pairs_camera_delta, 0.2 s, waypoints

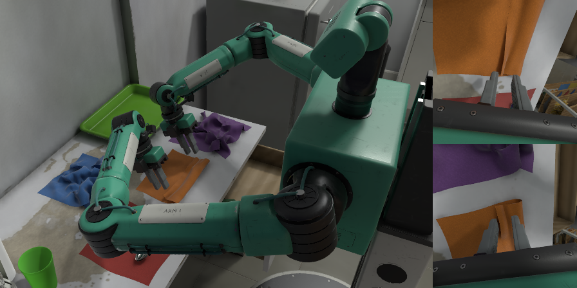R -82 19 1409, 39 82 42, 82 -10 -56, 22. L -163 120 1280, 38 82 42, 83 -10 -55, 22. Base. Camera 1692, 1 -78 -62

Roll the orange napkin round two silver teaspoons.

R: position x=-4 y=-1 z=+3 rotation rx=+0.7 ry=-1.0 rz=+1.2 | L: position x=-5 y=-1 z=+2 rotation rx=+0.7 ry=-1.0 rz=+1.2 | base forward=+0 left=+0 turn_left=+0.0
